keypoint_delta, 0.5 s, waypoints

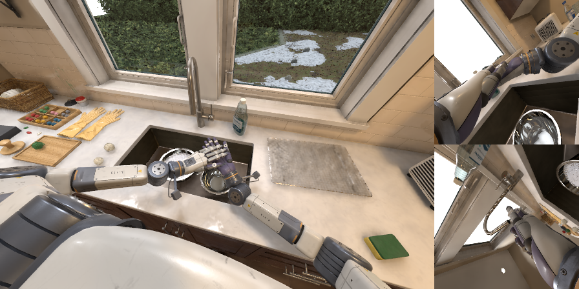R 13 420 401, -23 -88 41, -42 47 77, 29, tips 56 104 74, 27 143 97, 4 153 102, -18 145 97, -40 121 88. L -25 543 347, 52 81 29, -71 59 -39, 29, tips 55 -104 74, 27 -143 97, 4 -152 104, -17 -145 97, -39 -121 88. Base. Head 22 48. Camera 1548, 0 74 67, 100 0 0

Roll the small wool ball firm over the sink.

R500500501503497498499501505t500500500i500500500m501500500r500500500l499502497 L526502517496503496503499500t500500500i500500500m500498496r500500501l499498497 B500500500
